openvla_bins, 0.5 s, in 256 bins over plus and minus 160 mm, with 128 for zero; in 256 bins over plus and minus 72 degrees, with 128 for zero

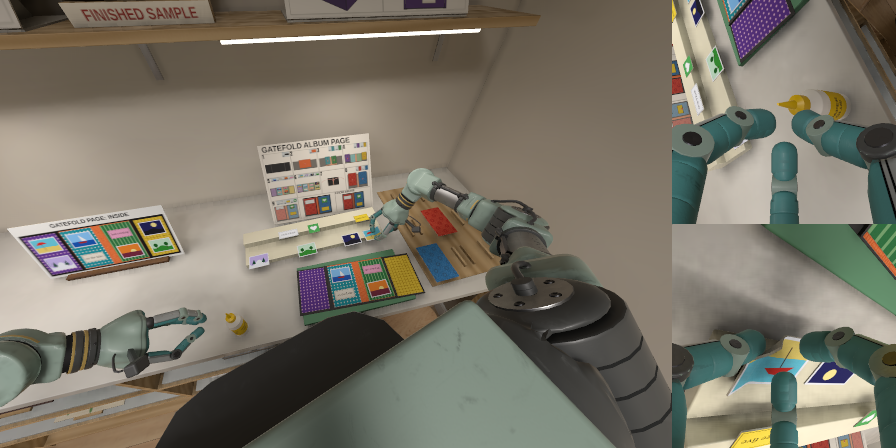R 153 36 827, -45 68 58, -85 -12 -52, 25, tips 0 -22 146, 17 10 144, -17 10 145. L -302 217 484, 60 11 79, 24 92 -31, 14, tips 0 15 147, 13 -7 147, -14 -7 147. Base. Head -29 49. Camera 686, 0 -66 -75

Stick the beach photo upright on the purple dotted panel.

133 128 131 128 128 128 31 128 129 128 126 127 129 129 127 129 128 128 128 128 128 128 25 128 128 128 128 128 128 128 128 128 128 128 128 128 128
